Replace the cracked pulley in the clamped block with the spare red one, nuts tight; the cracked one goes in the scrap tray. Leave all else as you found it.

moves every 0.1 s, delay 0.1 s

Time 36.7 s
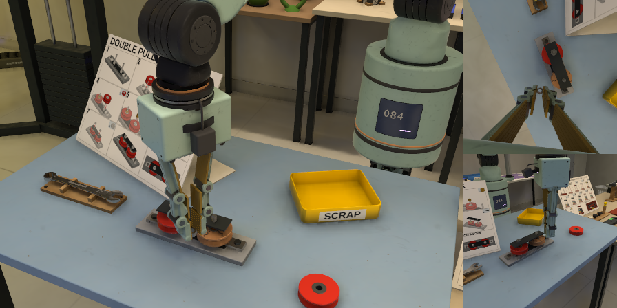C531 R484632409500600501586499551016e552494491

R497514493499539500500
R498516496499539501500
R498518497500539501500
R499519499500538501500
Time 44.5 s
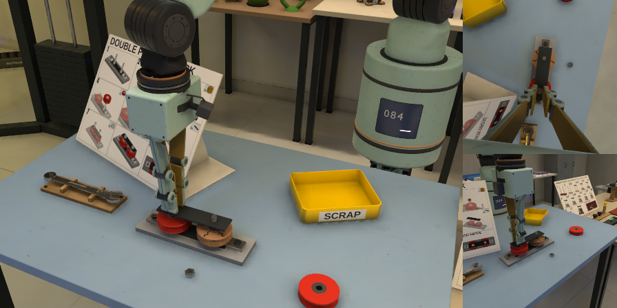C531 R473638437500600500464500407016e544487505

R500500500500460500500
R500500500500460500500
R501500500500459500500
R501500500500459500500
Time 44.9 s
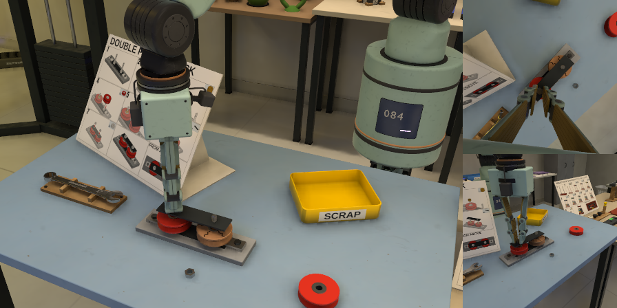C531 R473638437500600500532500405016e544487505

R501500500500459500500
R501500501500459500500
R500500501500459500500
R500500501500460500500
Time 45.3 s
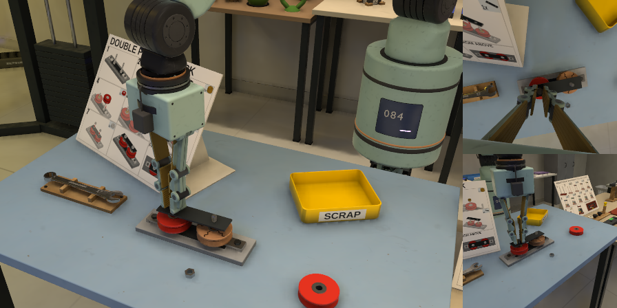C531 R473638437500600500577500436016e544487505

R501500500500460500500
R501500500500459500500
R501500501500459500500
R500500501500459500500
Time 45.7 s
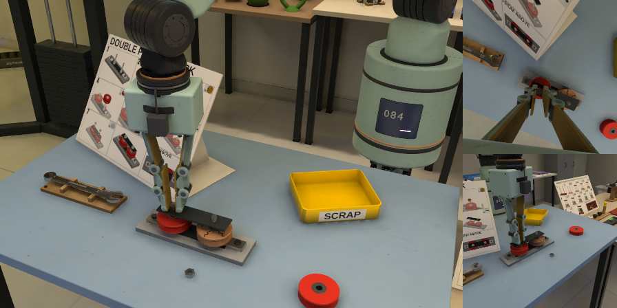C531 R473638437500600500600500492016e544487505

R500500501500459500500
R500500501500460500500
R500500500500460500500
R500500500500459501500
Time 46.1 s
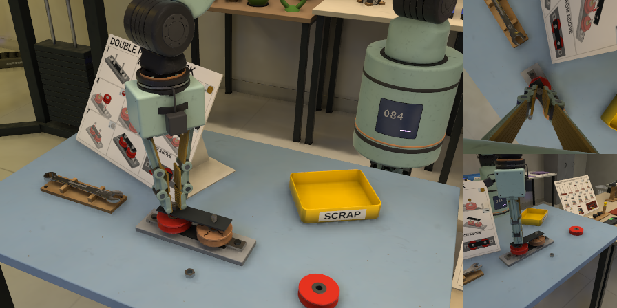C531 R473638437500600500586500551016e543487505

R500500500500459501500
R500500501500459500500
R500500501500459500500
R500500500500459500500
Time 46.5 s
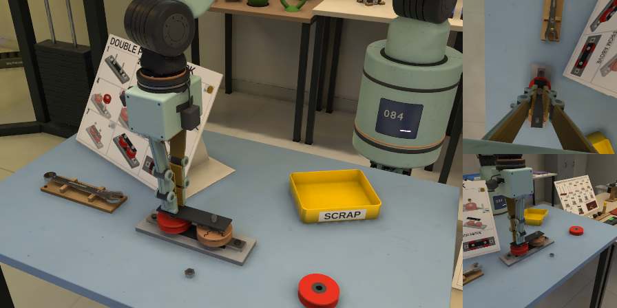C531 R473638437500600500540500592016e544487505

R500500500500459500500
R500500500500459500500
R500500500500460500500
R500500500500460500500
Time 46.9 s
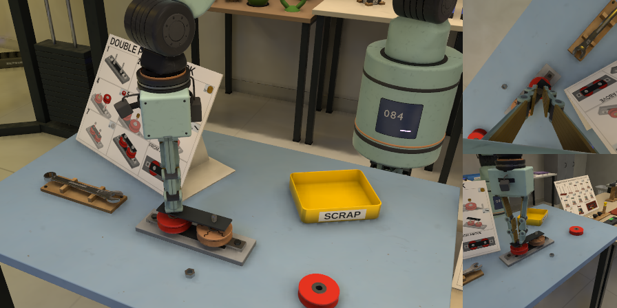C531 R473638437500600500472500596016e544487505

R500500500500468500500
R500500500500485500500
hold
hold
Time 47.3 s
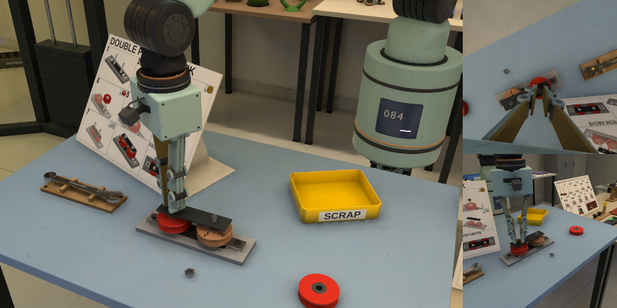C531 R473638437500600500446500584016e544487505

R500500500500500500512
hold
hold
hold
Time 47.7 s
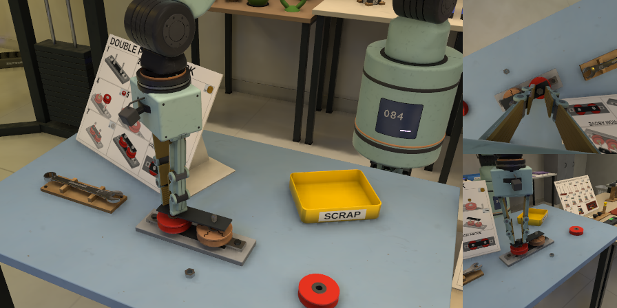C531 R473638437500600500446500584028e544487505

R500500500500503500500
R500500500500517500500
R500500500500533500500
R500500500500540500500
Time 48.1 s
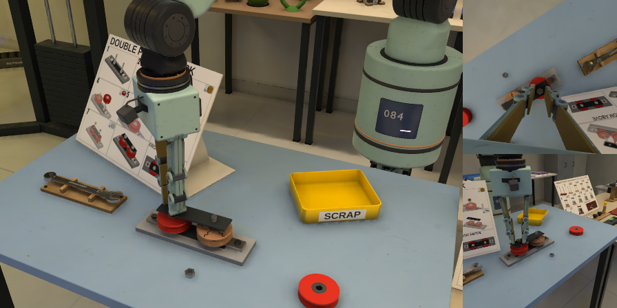C531 R473638437500600500468500595028e544487505

R500500500500541500500
R500500500500541500500
R500500500500541500500
R500500500500541500500
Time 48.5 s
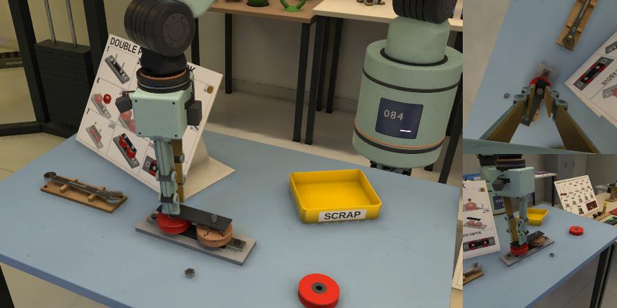C531 R473638437500600500522500598028e544487505

R500500500500541500500
R500500500500541500500
R500500500500541500500
R500500500500541500500
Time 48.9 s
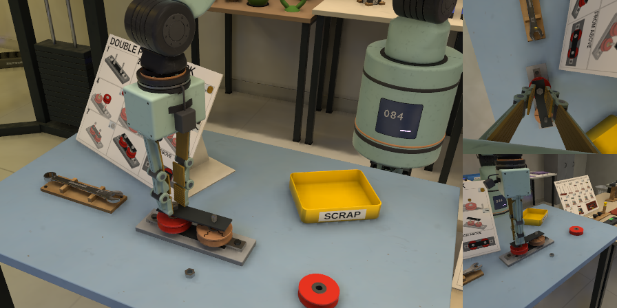C531 R473638437500600500575500566028e544487505

R500500500500541500500
R500500500500541500500
R500500500500541500500
R500500500500541500500
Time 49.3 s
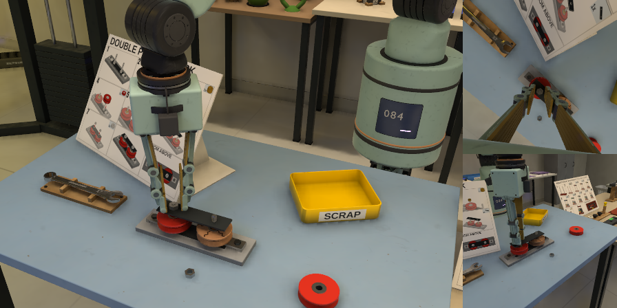C531 R473638437500600500600500502028e544487505

R500500500500541500500
R500500500500541500500
R500500500500541500500
R500500500500541500500
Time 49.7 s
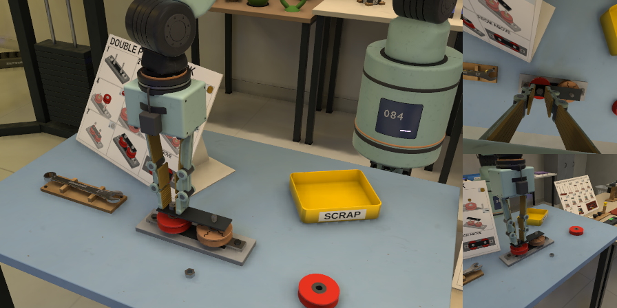C531 R473638437500600500582500443028e544487505

R500500500500541499500
R500500500500540499500
R500500500500540500500
R500500500500541500500
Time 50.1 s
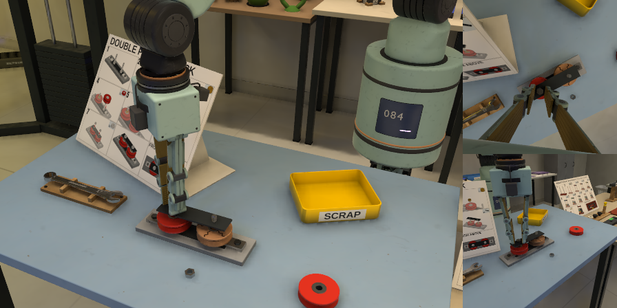C531 R473638437500600500541500409028e544487505

R500500500500542500500
R500500500500541500500
R501500500500541500500
R500500500500541500500
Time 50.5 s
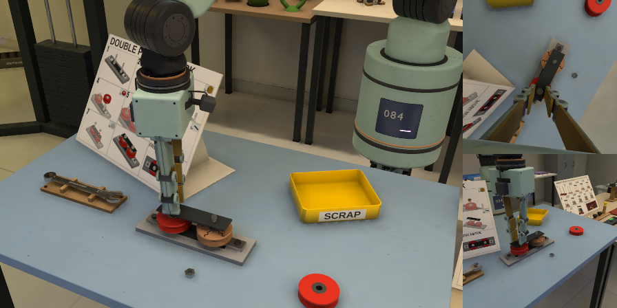C531 R474638437500600500472500404028e544487505

R500500500500541500500
R500500500500541500500
R500500500500541500500
R500500500500541500500
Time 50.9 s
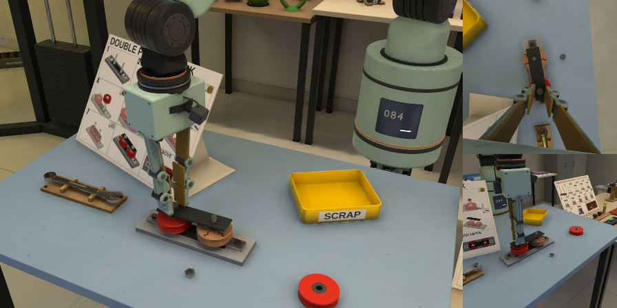C531 R473638437500600500421500438028e544487505

R500500500500541500500
R500500500500541500500
R500500500500533500500
R500500500500517500500
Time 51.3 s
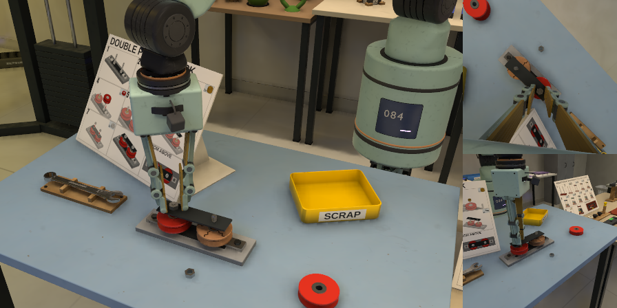C531 R473638437500600500400500491028e544487505

hold
R500500500
R500500500500499500483
hold
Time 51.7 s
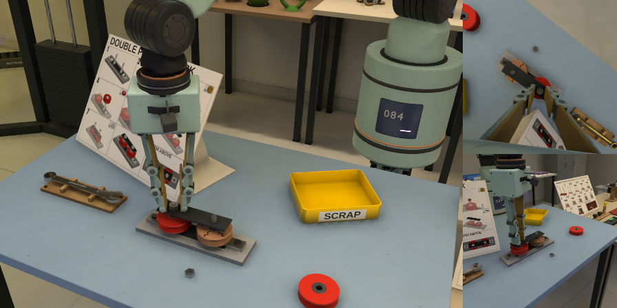C531 R473638437500600500400500495028e544487505

hold
hold
hold
hold
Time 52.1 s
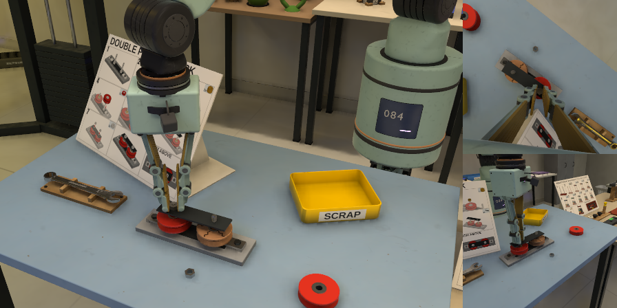C531 R473638437500600500400500495016e544487505

R500500500500492500493
R500499500500476500500
R500499500500463500504
R500499500500459500500
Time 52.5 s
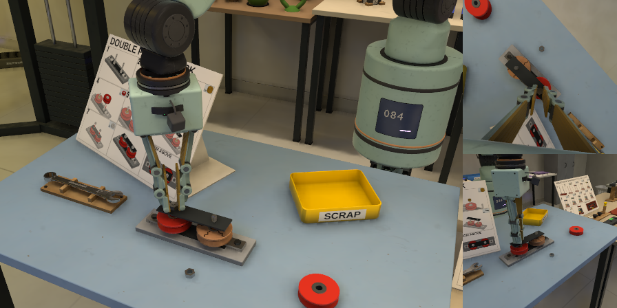C531 R473638437500600500407500464016e544487505

R500499500500459500500
R500499500500460500500
R500499500500459500500
R500499500500459500500
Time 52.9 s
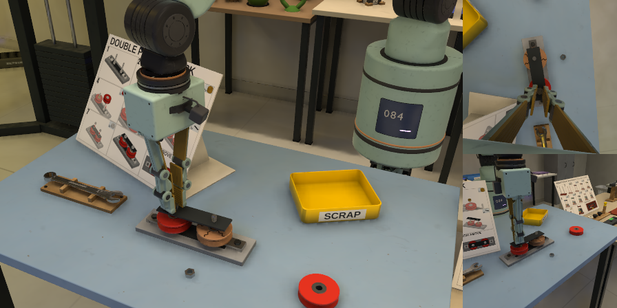C531 R473638437500600500439500421016e544487505

R500499500500459500500
R500499500500459500500
R500499500500459500500
R500499500500459500500
